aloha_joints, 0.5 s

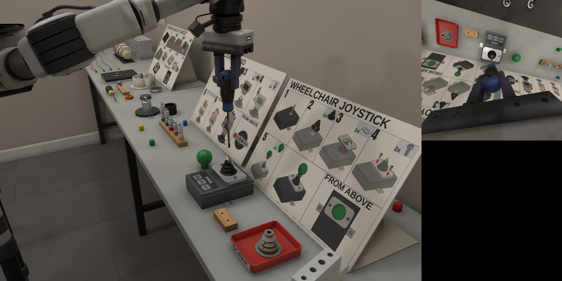R joints 84 105 -78 88 105 -102 -10, 663 -329 298, 0 1 -100, -29 96 1, 31. Torso joints 654. Base. Camera 172 -987 541, 50 75 -43, 82 -57 -4
[1.462, 1.836, -1.360, 1.529, 1.840, -1.786, -0.167, 0.28, 0.654, 0.000, 0.000, 0.000]

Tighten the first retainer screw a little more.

[1.439, 1.815, -1.341, 1.588, 1.836, -1.789, -1.147, 0.20, 0.654, 0.000, 0.000, 0.000]
